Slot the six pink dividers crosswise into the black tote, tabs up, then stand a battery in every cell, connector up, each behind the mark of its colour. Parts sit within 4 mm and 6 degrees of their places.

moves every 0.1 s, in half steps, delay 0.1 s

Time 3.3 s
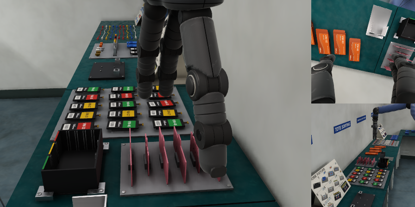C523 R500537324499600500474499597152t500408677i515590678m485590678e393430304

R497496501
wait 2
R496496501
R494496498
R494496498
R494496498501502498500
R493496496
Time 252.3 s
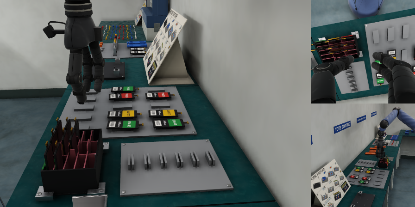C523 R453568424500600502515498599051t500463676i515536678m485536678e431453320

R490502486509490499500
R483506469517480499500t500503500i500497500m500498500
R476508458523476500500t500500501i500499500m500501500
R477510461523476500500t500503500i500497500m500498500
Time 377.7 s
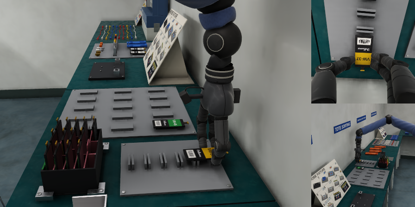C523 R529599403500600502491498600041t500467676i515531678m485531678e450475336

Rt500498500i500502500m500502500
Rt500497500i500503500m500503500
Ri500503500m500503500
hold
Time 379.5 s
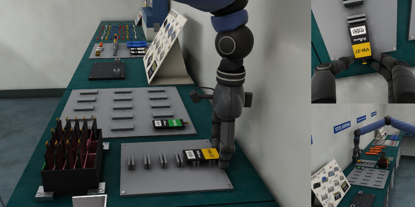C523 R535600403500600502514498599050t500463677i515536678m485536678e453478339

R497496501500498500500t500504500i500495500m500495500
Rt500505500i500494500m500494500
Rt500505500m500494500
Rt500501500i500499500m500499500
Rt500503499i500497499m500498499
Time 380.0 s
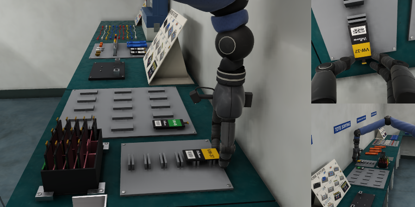C523 R535600403499600502513498599042t500467677i515531679m485531678e453478339

Rt500505499i500495499m500497499
R496492501
R491476501t500506499i500494499m500497500e497488501
R483456501
R467438497i500493499m500498500
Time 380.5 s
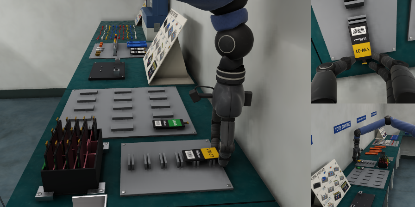C523 R535598403499600502513498599038t500469676i515532679m485527678e452477338

R451430496i500492498m500498499
R437434493t500505499
R430446495e469478460
R432464494e472486463
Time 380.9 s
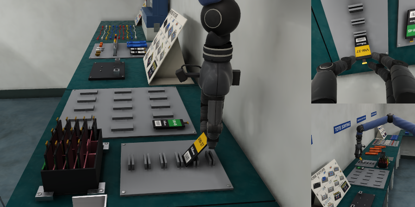C523 R526585402500600502513498599036t500469676i515531679m485525677e446471331

R440478496e477494469
R444486496499500502500
R448480497
R456454498
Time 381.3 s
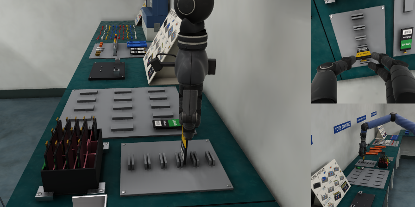C523 R512580401501600502513498599036t500470677i515531678m485525677e438468321

R463426498501500504500e480470489
R444426496498500512500e477442500
R415446494498502518500t500504499e475446500
R399464493497502522500t500503499i500494499e472452495
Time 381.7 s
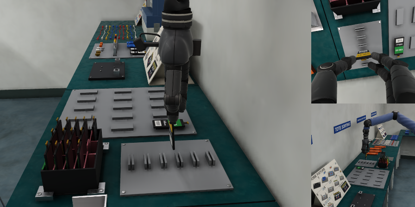C523 R501568400496600501514499599035t500470677i515531678m485525677e432458319

R394476489497502520500m500501501e472470484
R391484490499502515500e467490468
R391490490e463510454
R399494491e465516454
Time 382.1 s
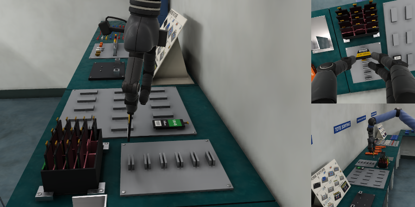C523 R481564398486599501515501599036t500469676i515530678m485525677e427454314

R418496493i500495499e471516462
R452496498
R482496502
Rt500502500i500496499
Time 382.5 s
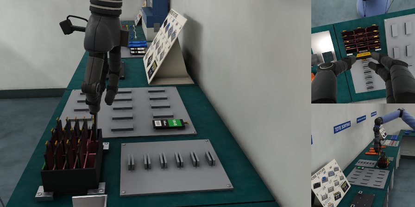C523 R465563397486599501515501599036t500470676i515530678m485526678e420456307

Rm500501500
hold
hold
hold
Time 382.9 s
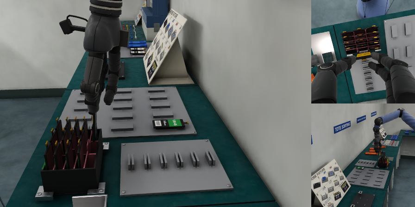C523 R465563397484599501515502599036t500470677i515530678m485526678e420456307

hold
R500520500499500510500t500504499i500494499m500498500
R503546499497500520500t500507498i500492498m500496499
R504562499495500520500t500508498i500491498m500495499
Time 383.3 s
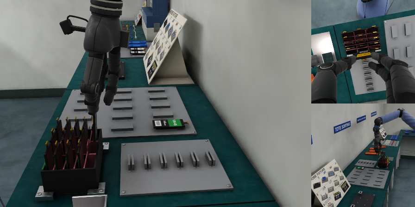C523 R465564397482598501515502599036t500470677i515530678m485526678e422457308

R502562501496500511500t500509498m500496499e534520524
R496552501t500508498i500491498e517520506
R492538499501500496500t500506498i500492498e504522493
R492522499502500494500t500504499i500492498m500501500
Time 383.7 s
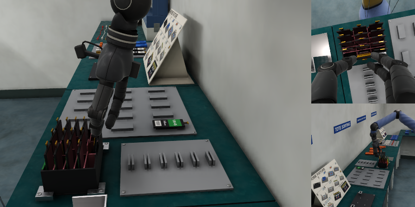C523 R465579396472596499515506599032t500472676i515530679m485522677e429462312

R494512500500500494500t500503499i500493498m500502500
R495508502500500494500i500494499
R497506503500502494500m500502501
R495506502502502494500t500504499i500492498m500500501
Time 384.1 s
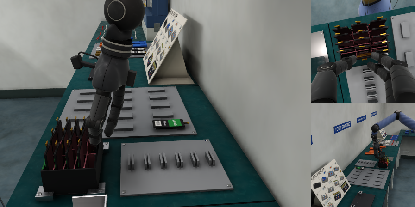C523 R464582396476597499515505599033t500471676i515530679m485523677e428463311

R494506500502500494500t500505499i500491498m500499500
R494502500
Ri500492498
hold
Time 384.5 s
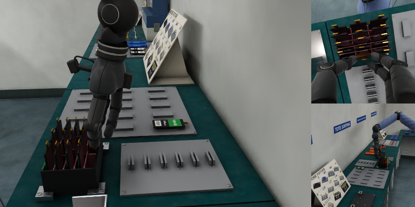C523 R464583396479598500516504599034t500470677i515530679m485523677e427464309

Rt500505499i500492498
R497496501
hold
R497498501
hold
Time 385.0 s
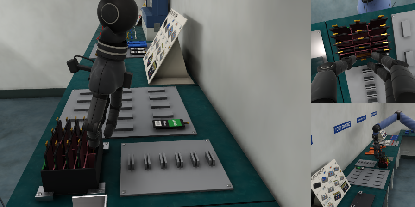C523 R464583396479598500516504599035t500470677i515532679m485523677e427464309

R497496501
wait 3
Ri500491498
R497498501t500503499i500496499
Rt500499500i500501500
Rt500498500i500502500m500502500
Rt500497500i500503500m500504500
Rt500496500i500503500m500505500
Rt500495500i500504500m500509501
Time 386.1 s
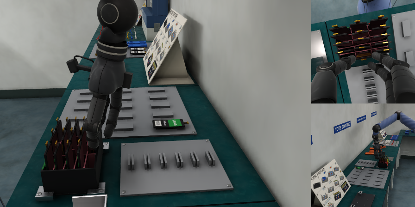C523 R464583396479598500516504599040t500467677i515535679m485525677e427464309

Rt500497500i500501500m500508501
Ri500499500m500507501
Ri500498499
hold
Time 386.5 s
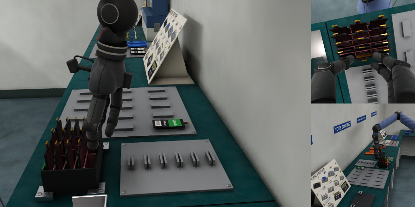C523 R464583396479598500516504599049t500463677i515536679m485534678e427464309

R499496502
R503496503
R503494503
R504488501
R501472504501500496500
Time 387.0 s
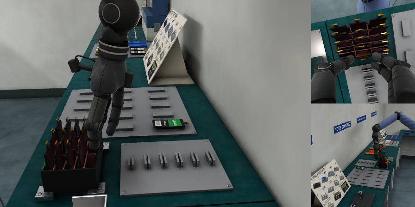C523 R465583396479598500516504599049t500463677i515535678m485535678e427464309

R496458511508500490500
R492456518514500484500
R489464526518500477500
R490476535518500477500e457524452
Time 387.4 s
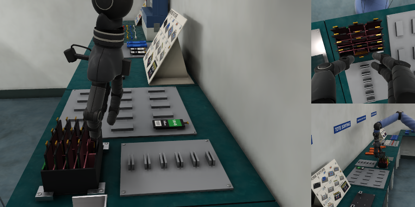C523 R465575399488599506516496599049t500463677i515535678m485535678e419466301

R490486543514502484500e476516471
R493492538510500491500e491510489
R497498520
R497502503503500499500
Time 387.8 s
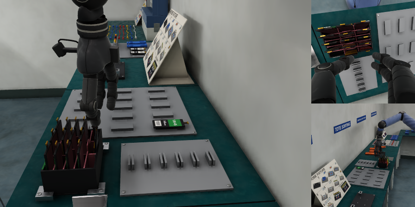C523 R464573406498599515515486598049t500463677i515535678m485535678e417467299

R496502501
R494500500
hold
Rt500499500
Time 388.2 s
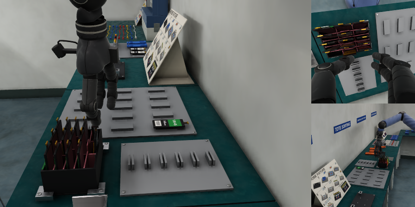C523 R463574407499599515515485598048t500464677i515535678m485535678e417467298

hold
hold
R496500501t500499500
R491500501
R487500500
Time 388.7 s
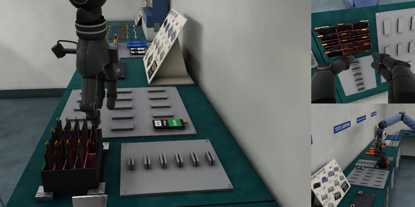C523 R463574407499599515515485598048t500464676i515535678m485535678e417467298

R487500500
R487500500
R489500501t500498500
R491500501
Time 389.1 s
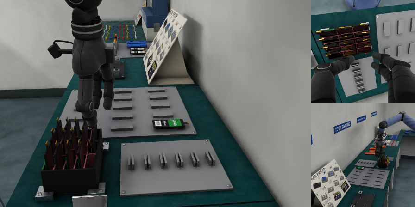C523 R461574406499599515515485598048t500464676i515535678m485535678e416468297

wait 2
Rt500499501
R497498501
hold
R497498501
hold
R497494501
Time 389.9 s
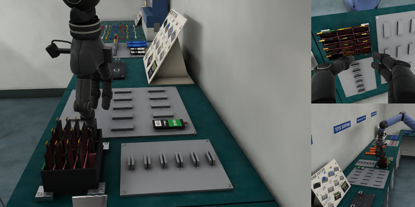C523 R460574406499599516515485598049t500463677i515535678m485535678e416468297

R497492501t500498500i500501500m500501500
R501484504498500499500t500499500
R505476510492500499500
R510472520484500499500m500501500
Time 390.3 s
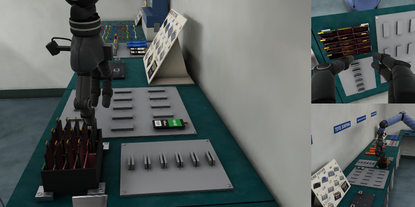C523 R461571407499599513515487598051t500462677i515535678m485535678e417466299

R518474529479500499500e550436576
R515480524482500498500
R506490513
hold
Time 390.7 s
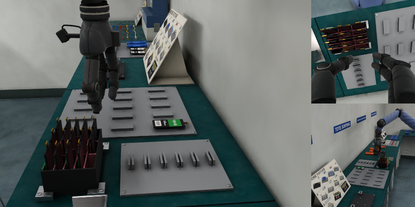C523 R464567411500600502515498599051t500462677i515536678m485536678e424456311

hold
hold
hold
hold
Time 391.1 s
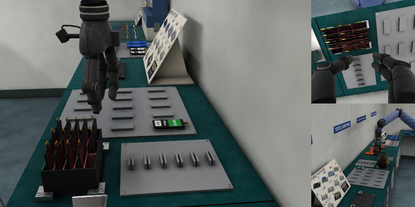C523 R464568411500600502515498599051t500462677i515536678m485536678e425455312

R497496501
hold
hold
hold
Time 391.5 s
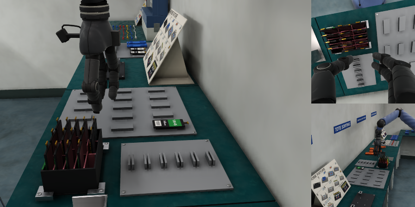C523 R464567411500600502515498599051t500462677i515536678m485536678e425455312

R528500529500496500500
R560504554498490499500
R579506571498488499500e558482583
R582506575500488500500e553484581
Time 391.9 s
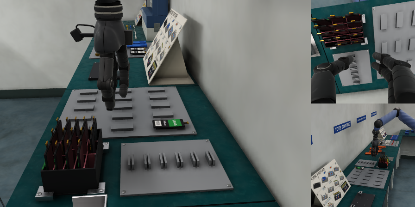C523 R475569420499600501509499600051t500462677i515536678m485536678e433453323

R581506572501486498500e551492581
R580512569501486498500e551502581
R577528566501488496500e551514579
R571550564501488496500e552526577
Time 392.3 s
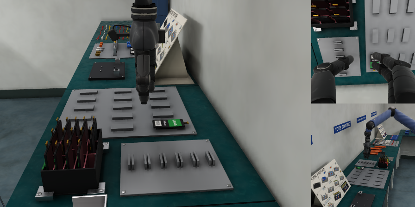C523 R492573434499600501500499600051t500462677i515536678m485536678e445452342

R565564558501490496500e551534574
R562568555501490498500e548544569
R555562548501490496500e546566552
R547554541501492496500e540568539
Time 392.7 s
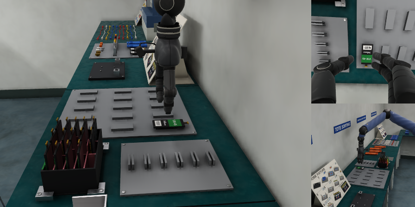C523 R506587446499600501492499600051t500462677i515536678m485536678e455460357

R526532524e524544523
hold
R497496501
hold
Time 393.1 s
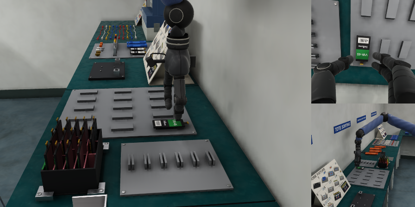C523 R510591449500600501490499600051t500462677i515536678m485536678e458465360

hold
hold
hold
hold
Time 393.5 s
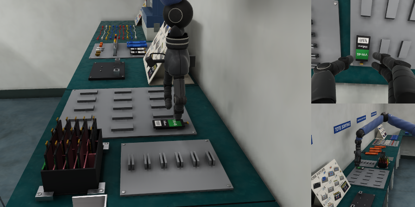C523 R510591449500600502490498600051t500462677i515536678m485536678e458465360

R498516499500502500500
R499534497
R501544498500502500500
R500538500
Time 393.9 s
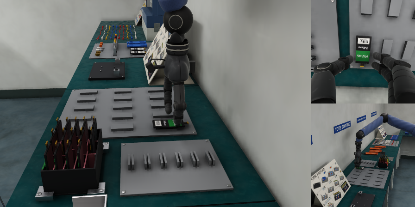C523 R510596448500600502491498600051t500462677i515536678m485536678e459468360

R497526501
R496508501
R497498501
Rt500501500
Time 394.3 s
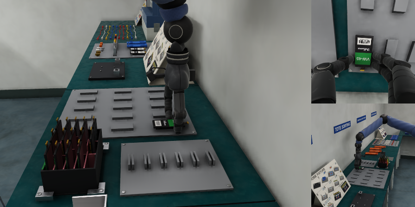C523 R510601448500600502492498600051t500462677i515536678m485536678e460471360

Rt500505500i500496500m500496500
Rt500508500i500494500m500494500
Rt500504499i500498499m500497499
Rt500506498i500495499m500495499
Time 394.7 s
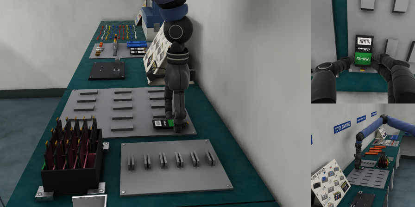C523 R510601448500600501492498600044t500466677i515533678m485532678e460471360

Rt500510497i500493498m500493498
R497498501t500509498
R497492501t500509498i500493499m500493499
R499464497e493482496
R505436487e485464489
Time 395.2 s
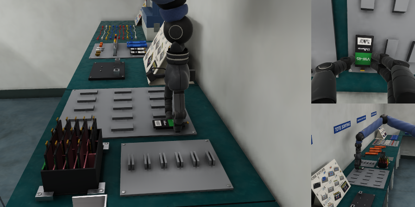C523 R510601448500600502492498600041t500468676i515532677m485532678e460471360

R516438459
R527464427
R535486409
R540496408e484506454
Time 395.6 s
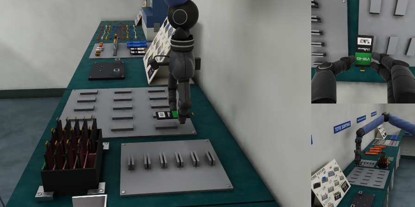C523 R515590437500600502492498600041t500468676i515532678m485532678e455466350

R540498408e484504459
R537498409498498499500e486508461
R536500407
R535506410e490542454
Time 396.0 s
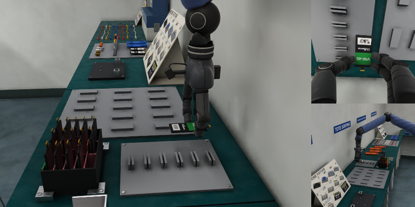C523 R522591420499600502491498600041t500468676i515532678m485532678e452466343

R528526429
R518546453
R509534480
R499514496t500506499i500494499m500494499
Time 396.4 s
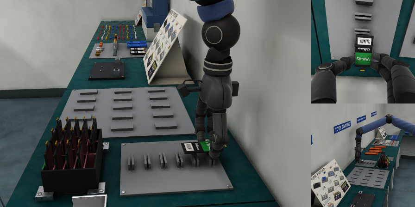C523 R529598403499600502491498600041t500468676i515532678m485531678e450475335

Rt500502500i500498500m500498500
Rt500499500i500501500m500501500
Rt500498500i500502500m500502500
Rt500497500i500503500m500503500
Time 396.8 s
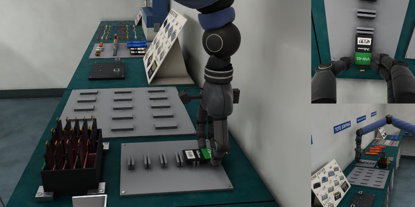C523 R529599403500600502491498600043t500466677i515532678m485532678e450475335

hold
Ri500502500m500502500
Rm500502500
R499496502500502500500t500499500i500501500
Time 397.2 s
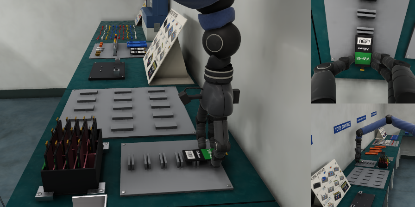C523 R529599403500600502491498600049t500464676i515535678m485535678e450475335

R510498501500512500500
R523500501500524500500
R529502501500530500500
R527502501500530500500
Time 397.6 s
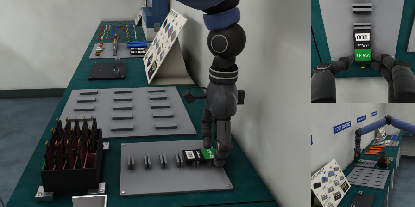C523 R532599403500600502502498600050t500463676i515535678m485536678e451476337

R515498501500520500500
hold
R497496501
hold
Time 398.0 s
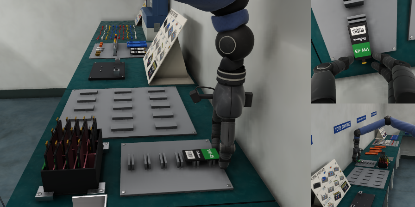C523 R535600403499600502514498599050t500463676i515535678m485536678e453478339

hold
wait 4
R496496501t500504500i500496500m500495500
Rt500505500i500495500
Rt500505500i500495500m500495500
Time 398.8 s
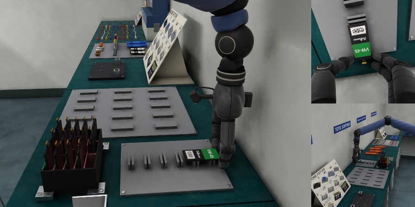C523 R535600403500600502514498599047t500465676i515534678m485534678e453478338

Rt500505500i500496500m500496500
Rt500502499i500498499m500498499
Rt500504499i500496499m500497499
R497494501
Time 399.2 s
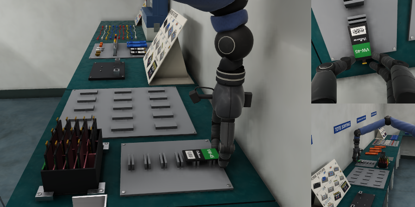C523 R535600403500600502514498599040t500468677i515532678m485530678e453478338

R492476499t500505499i500494499m500497500
R484454499e490478492
R467436497
R450428498t500505499i500493499m500499500
